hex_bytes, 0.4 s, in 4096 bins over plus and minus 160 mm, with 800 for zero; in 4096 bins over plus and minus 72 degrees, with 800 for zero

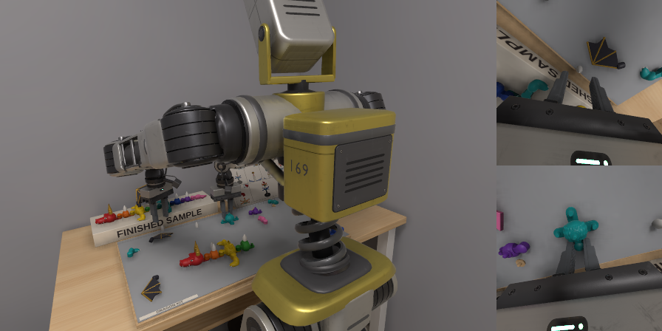R -104 486 1016, 0 100 0, -91 0 -42, 16. L -340 447 941, 0 100 -1, -49 0 -87, 39. Base. Camera 516, -1 27 96, 100 4 0

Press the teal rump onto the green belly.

9438006A07F48076E8FEF800800800800800800A5C800800800
